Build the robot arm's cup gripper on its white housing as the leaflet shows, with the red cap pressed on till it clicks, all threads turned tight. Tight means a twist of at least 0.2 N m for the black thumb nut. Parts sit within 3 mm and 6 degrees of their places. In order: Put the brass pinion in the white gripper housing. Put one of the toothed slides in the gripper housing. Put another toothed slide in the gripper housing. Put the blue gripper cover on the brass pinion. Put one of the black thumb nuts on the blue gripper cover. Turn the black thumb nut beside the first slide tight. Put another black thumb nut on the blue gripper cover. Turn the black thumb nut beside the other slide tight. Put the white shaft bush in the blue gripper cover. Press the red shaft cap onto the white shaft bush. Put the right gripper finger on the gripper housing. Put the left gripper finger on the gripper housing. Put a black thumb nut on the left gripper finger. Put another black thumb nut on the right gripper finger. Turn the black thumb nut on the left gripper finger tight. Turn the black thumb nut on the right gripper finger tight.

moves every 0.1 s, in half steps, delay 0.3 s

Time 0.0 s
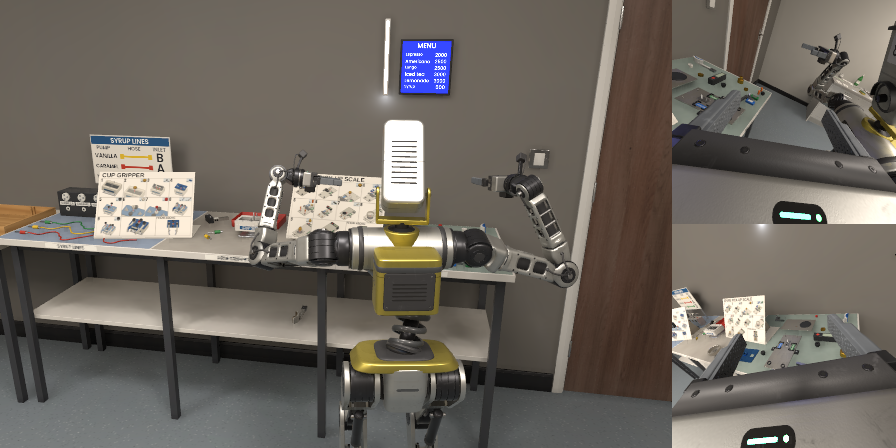C517 R628595680472510596596502528110e674655626 L506602698599510502503484401110e442656658

hold
R500496500 L500496500
R500482500e500482500 L500482500e500482500
R500466500e498466501 L500466500e500466500
R500454500e500454500 L500454500e500454500
R500448500e504446498 L500448500e500450504
R500452500e504450498 L500452500e499454503
R500458500e502458499 L500458500e500460500
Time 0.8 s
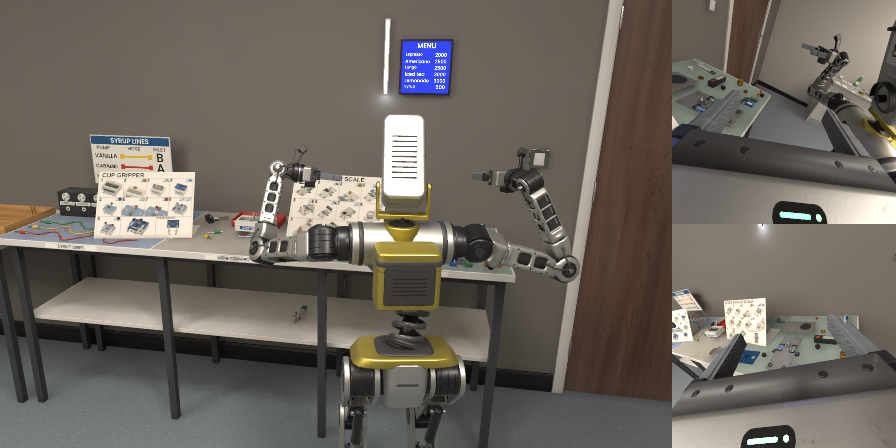C517 R628589680472510596596502528110e674650626 L506597698599510502503484401110e442652658

R500462500e500462500 L500462500e500462500
R500462500e500462500 L500462500e500462500
R500464500e498466501 L500464500e500464500
R500472500e495476503 L500472500e500470496
Re495490503 L500488500e499484494
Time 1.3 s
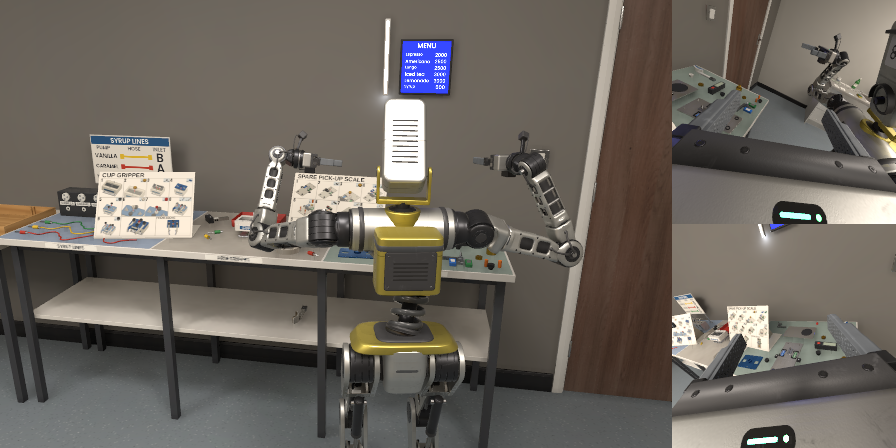C517 R628577680472510596596502528110e675638625 L506585698599510502503484401110e442640659

hold
hold
R500498500
hold
B501500499
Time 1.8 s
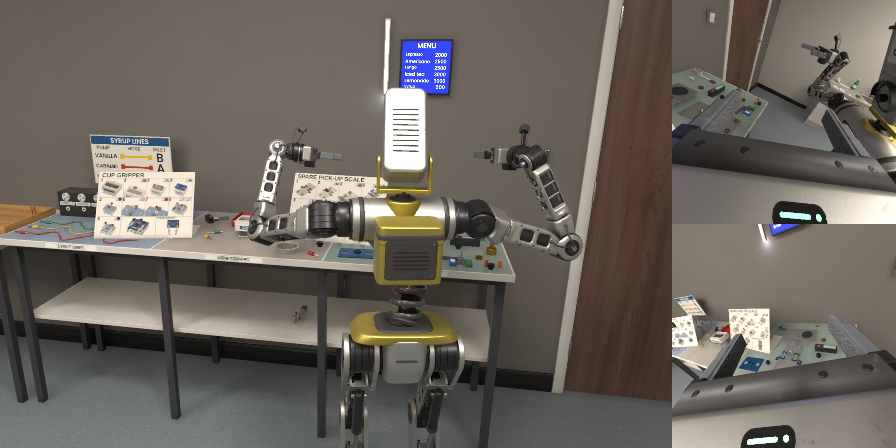C517 R628573680472510596596502528110e674633626 L506580698599510502503484401110e442634658

B506500492
B515500480
B526499465
R502502504 L503502505 B537498451
B545498440
R503500501 B550497433
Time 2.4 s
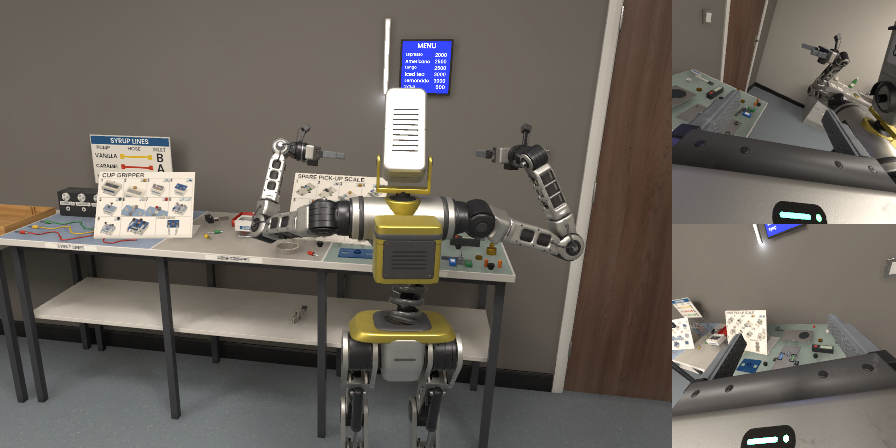C517 R631572681476510597597502524110e674633625 L509580704599510498499484401110e444634664

L501500502 B553497429
B554496428
B553496429
B549497434
B542498443
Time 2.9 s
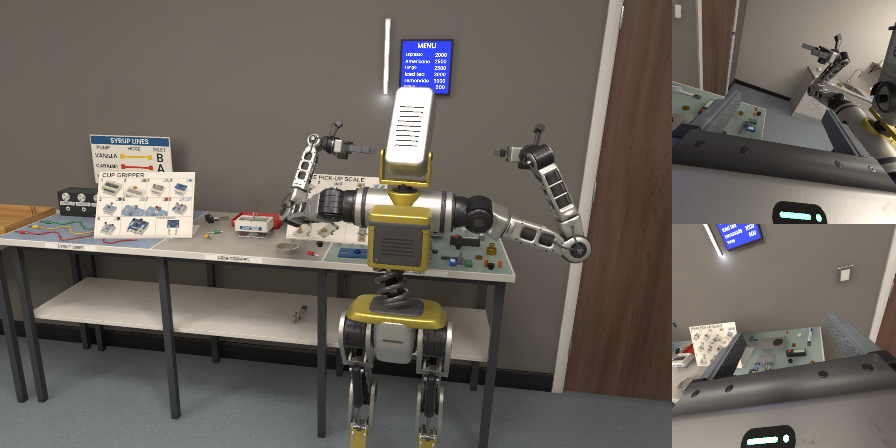C517 R651572685500510600600502500110e679633620 L538580736596510474476484404110e462634710

B534498454
R499500498 B524499467
B513500481
R497498499 L496498497
R496498500 L494498496
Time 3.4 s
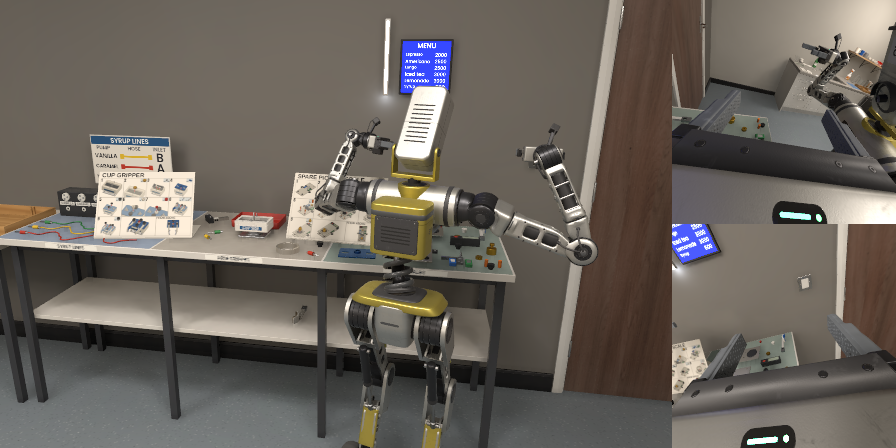C517 R668572684521510597598502479110e682633615 L569580759588510454456483412110e492634751

hold
hold
hold
hold
L521528512502494504460
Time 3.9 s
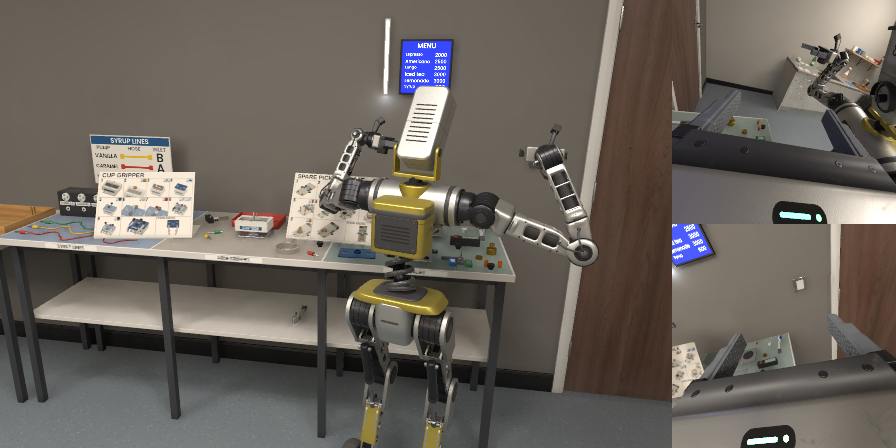C517 R670572684523510597597502477110e682633614 L572580760587510452454484413110e496634756

L543556523505486506460
L558574531508478512460
L562580534509474513476
L557578534510472515500
L556574535508470516500
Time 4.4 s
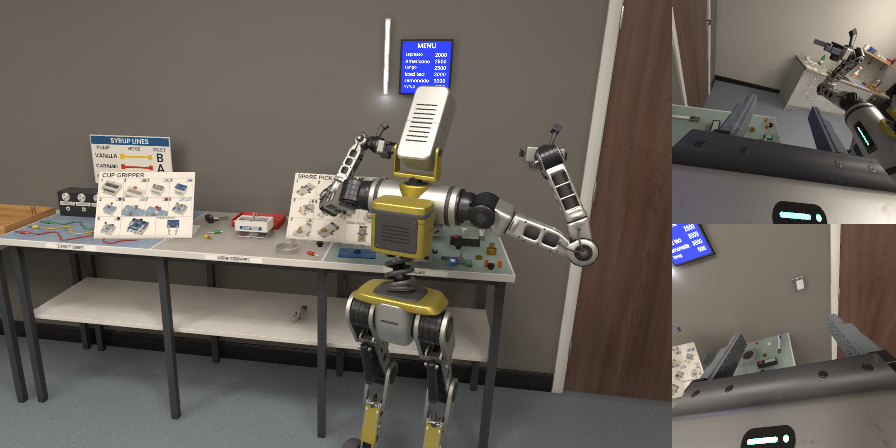C517 R670573684523510597597502477110e682633614 L578588763590514459461484409056e497636756

L550570533508468516500
L548566529506470517500
L544562529504470518500
L544560529504470518500
L541560529504470518500
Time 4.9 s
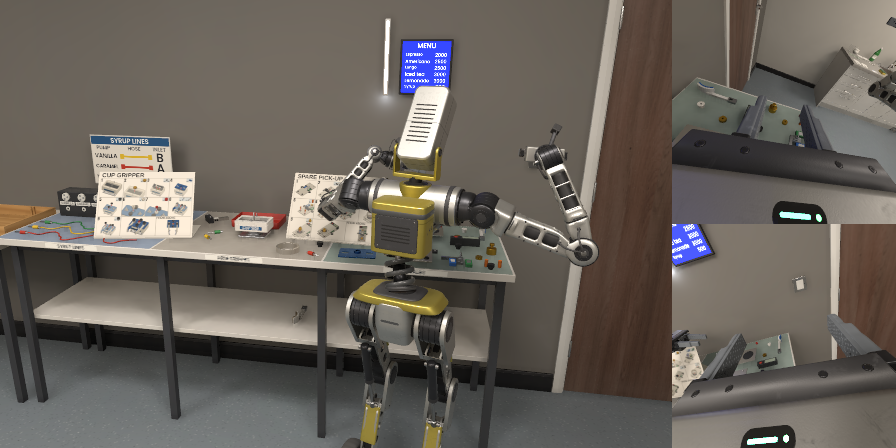C517 R670573684523510597597502477110e682633614 L593608773594530486489488401046e496640754

L541560529503470519500
L540560527501470520500e534506505
L540558527500470518500
L538558528500470518500
L538560528500470518500
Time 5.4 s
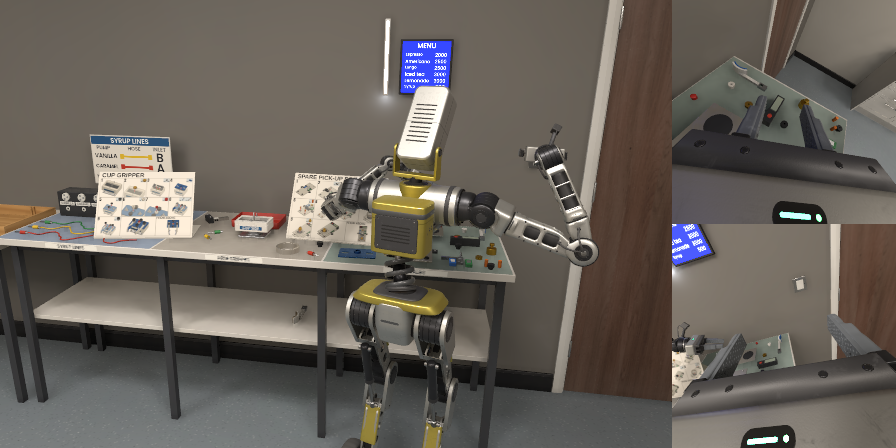C517 R670572684523510597597502477110e682633614 L604625781588546512518491402046e499640755

L538562528498470519500
L539562525496470518500
L540562527496470518500
L542566526493470517500
L546570529493470517500
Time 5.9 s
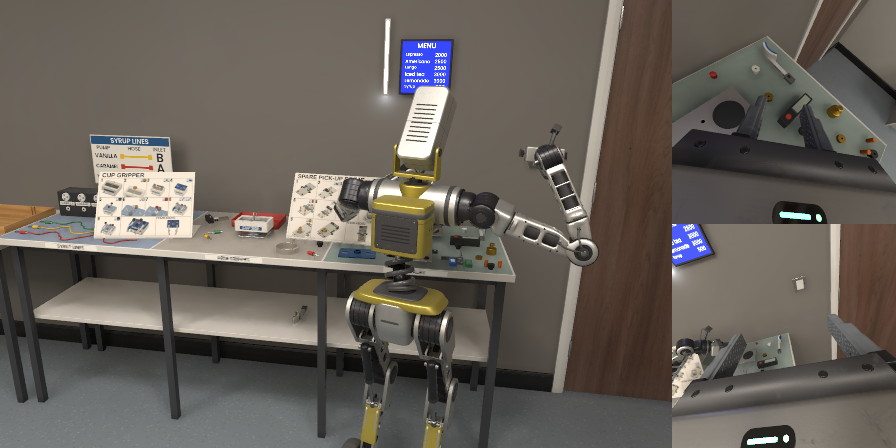C517 R670573684523510597597502476110e682633614 L615641788572560533545495411046e512642756

L548574529493470517500
L550578529492472515500
L550580524493474513500e577492479
L536576518494482510500e554488487
L519562511496490506500
